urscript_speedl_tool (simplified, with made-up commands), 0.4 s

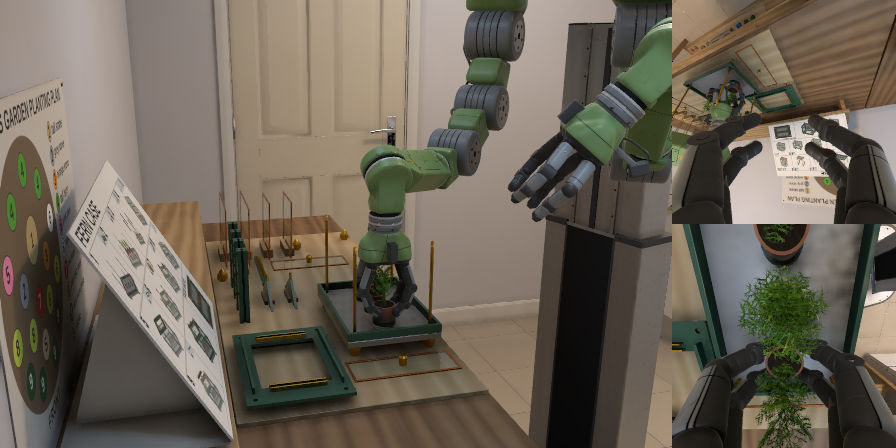R 85 478 1129, 0 100 0, 97 0 24, 18, tips 19 -16 146, 18 18 146, -18 17 146, -18 -16 146. L 265 214 889, -63 76 12, -19 0 -98, 52, tips 18 34 147, 18 -33 146, -18 -33 146, -18 34 146. Base. Camera 550, 0 27 96, 100 1 0

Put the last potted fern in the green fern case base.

right: speedl(in_tool([-0.001, 0.002, 0.000, 0.00, 0.00, 0.00]), a=5)
right: rq_move(208)
right: set_thumb([0.002, -0.029, 0.008])
right: set_index([0.000, 0.035, 0.011])
right: set_middle([0.000, 0.030, 0.009])
right: set_ring([0.000, -0.029, 0.008])
left: speedl(in_tool([0.000, 0.000, 0.000, 0.00, 0.00, 0.00]), a=5)
left: rq_move(150)
left: set_thumb([0.000, 0.000, 0.000])
left: set_index([0.000, 0.000, 0.000])
left: set_middle([0.000, 0.000, 0.000])
left: set_ring([0.000, 0.000, 0.000])
set_base([0.000, 0.000, 0.000])
